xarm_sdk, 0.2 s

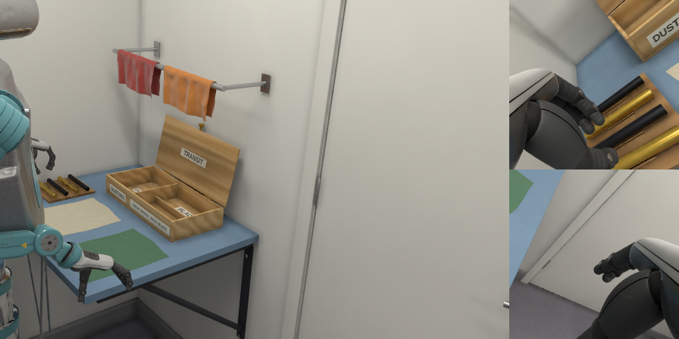R 260 -194 851, 17 -2 -99, 98 -10 17, 96, tips 15 -12 123, 21 106 124, 4 106 125. L 244 563 904, 14 3 -99, -93 -34 -15, 29, tips 15 -25 124, 21 -69 125, 4 -69 125. Base. Camera -52 -1382 1675, 49 80 -36, 87 -49 9
right.set_servo_cartesian([259.9, -193.7, 851.3, 170.2, 0.2, 84.1])
right.set_gripper_position(850)
right.move_thumb(15.0, -12.0, 123.1)
right.move_index(21.2, 105.6, 124.3)
right.move_middle(4.0, 106.3, 125.3)
left.set_servo_cartesian([243.9, 562.6, 904.3, -171.6, -1.2, -69.9])
left.set_gripper_position(260)
left.move_thumb(15.1, -24.8, 124.0)
left.move_index(20.9, -69.1, 125.1)
left.move_middle(4.1, -69.1, 124.8)
base.move(0.0, 0.0, 0.0)

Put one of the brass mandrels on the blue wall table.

right.set_servo_cartesian([260.2, -193.6, 851.6, 170.2, 0.2, 84.1])
left.set_servo_cartesian([246.8, 565.9, 894.2, -174.0, -0.5, -74.4])
left.set_gripper_position(265)
left.move_thumb(15.4, -24.0, 123.9)
left.move_index(20.9, -69.4, 125.1)
left.move_middle(4.1, -68.9, 124.9)
